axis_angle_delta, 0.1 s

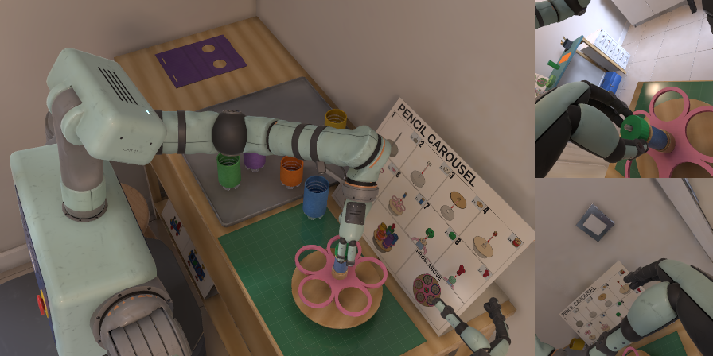R 495 -404 367, 24 97 -6, 90 -25 -37, 81, tips 13 -10 103, 18 89 104, 3 90 105. L 472 -147 184, 1 1 -100, 57 82 1, 30, tips 15 -17 105, 19 -60 106, 3 -59 105. Base. Camera 49 -641 1116, 30 58 -75, 89 -45 1

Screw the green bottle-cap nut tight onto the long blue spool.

right position: 0.0 0.1 0.1; rotation: -0.98 -0.18 -0.11 0.1
left position: 0.0 0.2 0.0; rotation: 0.00 0.00 1.00 22.5; gripper: 3.9; thumb: -0.2 0.5 0.0; index: -0.1 -0.5 0.0; middle: 0.0 -0.5 0.0
base: 0.0 0.0 0.0
